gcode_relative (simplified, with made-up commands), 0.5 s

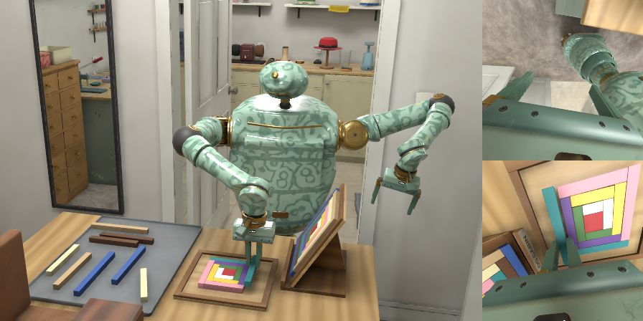R 570 -85 57, 0 1 -100, -14 -99 -1, 16. L 259 361 111, -22 -15 -96, -21 -96 19, 110. Base. Camera 1842 -63 806, -94 -5 -33, -6 100 2

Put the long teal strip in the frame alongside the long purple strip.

T1 G91 G1 X0.1 Y-1.1 Z-10.7 A0.0 B0.1 C0.5 S9.4
